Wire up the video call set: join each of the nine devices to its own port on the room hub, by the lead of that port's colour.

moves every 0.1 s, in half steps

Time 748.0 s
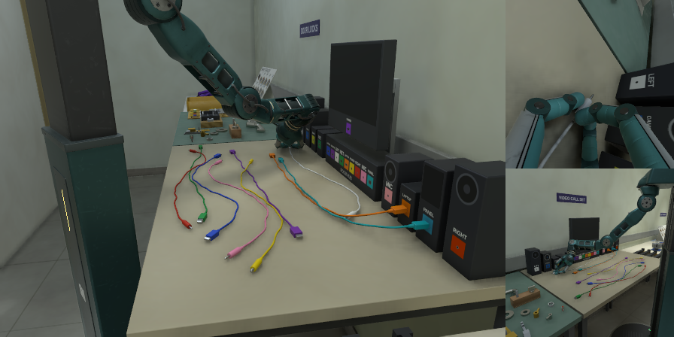C517 R535584591510558581589459518013t500483652i491495634m485509652e492534510

hold
hold
hold
Ri499499500
Rt500504502i497498498m504498501
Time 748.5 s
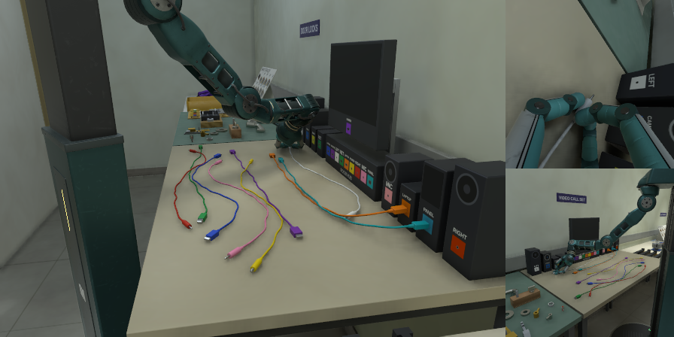C517 R535584592510558581589459518013t500484652i491495633m485509652e492534510

Ri496498496m504498500
Rt500504501i496498495m504498500
Rt500506500m504498500
Rt500508498i500500499
Rt500509496i502501502m504498500
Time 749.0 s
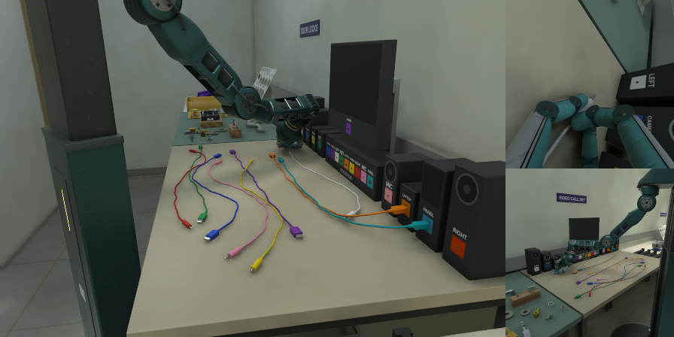C517 R535584591510558581589459518011t500489655i487492629m487507654e492534510

Rt500507496i502501503m505497499
Rt500504497i502501503m507496498
Rt500501498m509495496
Rt500500498
Rt500500498m509495496
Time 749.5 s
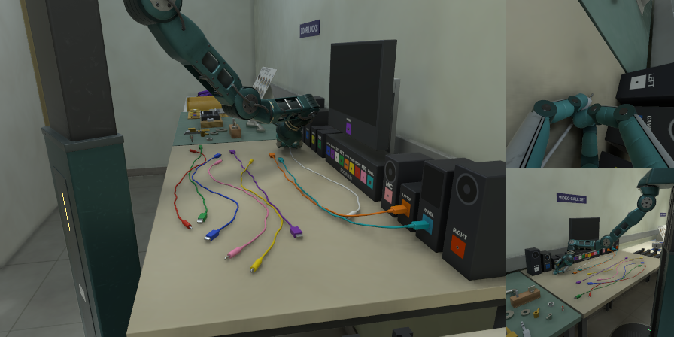C517 R535584592510558581589459518009t500488653i489494631m489507654e492534510

hold
hold
hold
Rt500497500i498499496m496502500
Rt500496500i497498495
